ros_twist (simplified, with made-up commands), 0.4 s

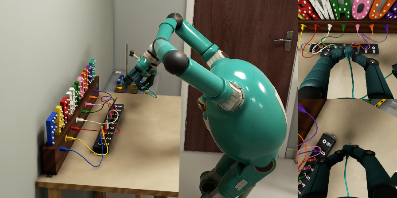R 484 -97 982, 36 -28 -89, -79 -59 -13, 0, tips 0 -7 144, 12 -2 142, -12 13 147. L 532 106 1088, 65 5 -75, 0 -100 -7, 0, tips 0 9 145, 12 5 141, -12 -11 147. Base. Camera 287 1865 1744, 7 -92 -39, -100 -9 3

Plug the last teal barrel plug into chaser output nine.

right_twist: {linear: {x: -0.015, y: -0.041, z: 0.015}, angular: {x: 0.54, y: -0.06, z: -0.18}}
right_gripper: {position: 0.000}
right_thumb: {thumb_x: 0.000, thumb_y: -0.003, thumb_z: 0.004}
right_index: {index_x: 0.000, index_y: 0.000, index_z: 0.000}
right_middle: {middle_x: 0.000, middle_y: 0.000, middle_z: -0.003}
left_twist: {linear: {x: 0.082, y: -0.171, z: -0.004}, angular: {x: -0.20, y: -0.08, z: -0.13}}
left_gripper: {position: 0.000}
left_thumb: {thumb_x: 0.000, thumb_y: 0.000, thumb_z: 0.000}
left_index: {index_x: 0.000, index_y: 0.000, index_z: 0.000}
left_middle: {middle_x: 0.000, middle_y: 0.000, middle_z: 0.000}
cmd_vel: {linear: {x: 0.000, y: 0.000}, angular: {z: 0.000}}
